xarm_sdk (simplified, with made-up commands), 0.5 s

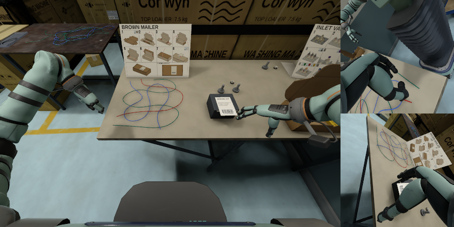R 327 -280 1052, 0 -1 -100, 71 71 0, 81, tips 12 -10 103, 18 90 104, 4 89 105. L 421 299 1006, 0 0 -100, 43 90 0, 14, tips 14 -20 91, 14 -57 92, 5 -37 62. Base. Head 0 49. Camera 110 0 1411, 60 0 -80, 0 -100 0
right.set_servo_cartesian([326.7, -279.7, 1051.7, -179.8, 0.5, 135.0])
right.set_gripper_position(850)
right.move_thumb(12.5, -10.5, 102.9)
right.move_index(18.2, 89.6, 103.9)
right.move_middle(3.8, 89.4, 105.2)
left.set_servo_cartesian([421.5, 299.1, 1005.6, -179.8, -0.2, 154.7])
left.set_gripper_position(151)
left.move_thumb(13.9, -20.1, 90.5)
left.move_index(14.2, -57.0, 91.5)
left.move_middle(5.0, -36.9, 62.1)
base.move(0.0, 0.0, 0.0)
head.move(0.0, 48.8)

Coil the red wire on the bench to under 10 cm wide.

right.set_servo_cartesian([326.8, -279.8, 1051.6, -179.9, 0.4, 135.0])
right.move_thumb(12.5, -10.6, 102.8)
right.move_middle(3.7, 89.6, 105.2)
left.set_servo_cartesian([462.8, 251.3, 982.3, -180.0, -0.1, 133.2])
left.set_gripper_position(127)
left.move_thumb(13.9, -21.9, 91.1)
left.move_index(13.7, -56.9, 91.6)
left.move_middle(5.1, -36.7, 62.0)
base.move(-0.1, 0.1, 0.0)
